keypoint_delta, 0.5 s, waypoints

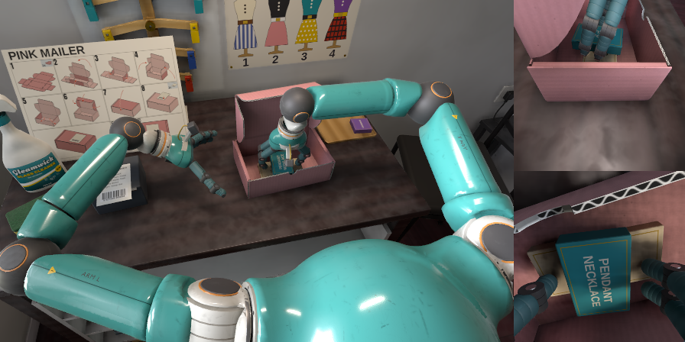R 76 626 584, -5 97 22, -100 -4 -5, 76, tips 0 -47 146, 12 45 147, -12 46 147. L -84 592 544, 79 58 17, 22 -1 -98, 126, tips 0 101 127, 12 -101 129, -12 -101 130. Base. Camera 662, 1 75 66, 100 -1 0

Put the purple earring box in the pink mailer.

R508457487493500500508501501t500504500i500496500m500496500 Lt500500500i500500500m500500500 B500500500
